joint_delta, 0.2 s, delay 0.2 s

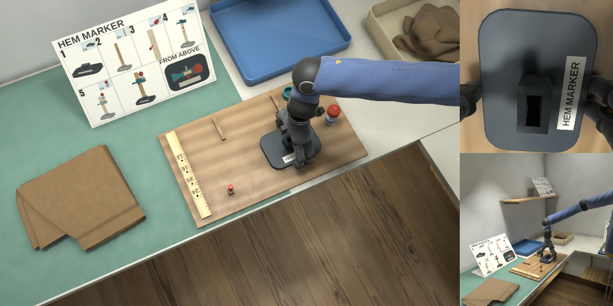R joints 74 38 -98 92 -72 -14 -40, 757 -225 35, 1 0 -100, -100 -6 -1, 114, tips 0 -71 177, 15 66 178, -15 65 178. Torso joints 875. Base. Camera 255 181 1441, 36 -15 -92, -38 -93 0

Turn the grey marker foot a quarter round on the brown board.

R500497500497495501505486t500512503i500489503m500489503 B500500500
